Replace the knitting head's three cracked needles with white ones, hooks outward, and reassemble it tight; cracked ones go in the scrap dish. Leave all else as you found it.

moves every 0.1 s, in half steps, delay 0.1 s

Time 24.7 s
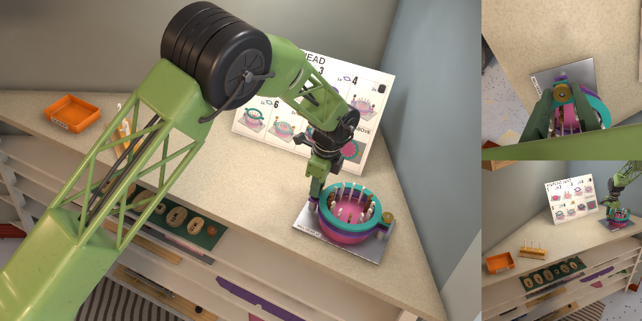C544 R562732460500600500555500584034e497594400

R500500500500580500481
R500500500500554500500
R500500500500520500500
R500500500
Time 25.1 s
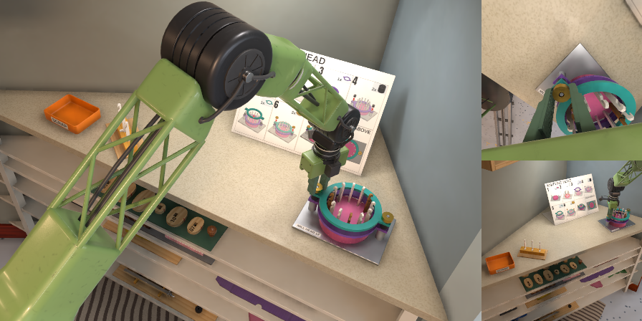C544 R562732460500600500587500550026e497594400

hold
hold
hold
R500500500500474500500
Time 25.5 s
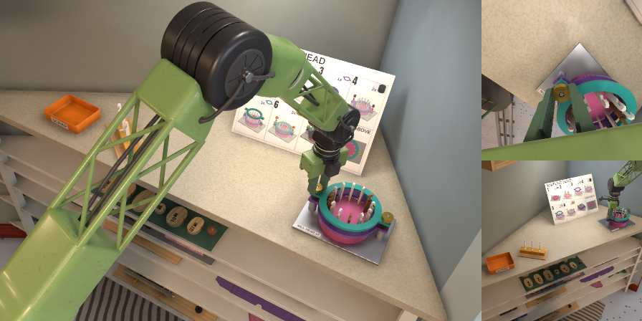C544 R562732460500600500587500550026e497594400

R500500500500440500500
R500498500500422500500
R500498500500418500500
R500498500500418500500
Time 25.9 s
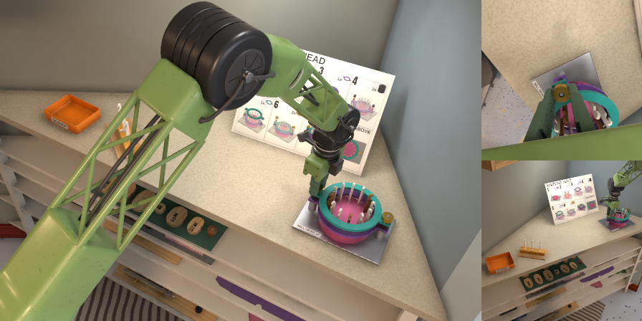C544 R562732460500600500557500582026e497594400

R500498500500420500500
R498498499500420500500
R498498499500418500500
R498498499500418500500
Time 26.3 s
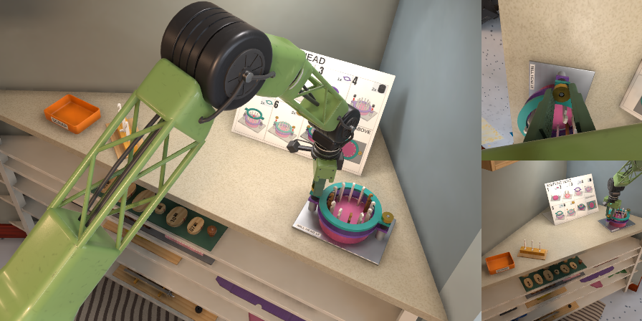C544 R562732460500600500499500600026e497594400

R498498499500420500500
R499498497500420500500
R499498497500418500500
R499498497500418500500
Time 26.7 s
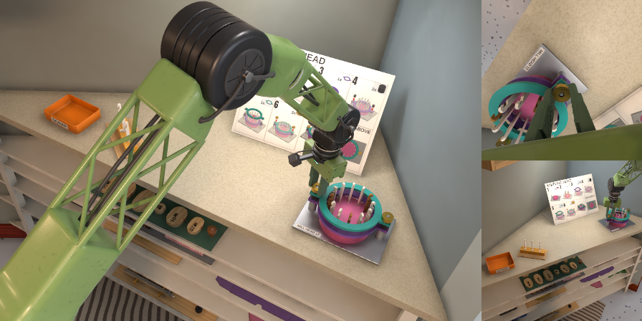C544 R562732460500600500442500581026e497594400

R499498497500420500500
R499498497500420500500
R499498497500418500500
R499498497500418500500
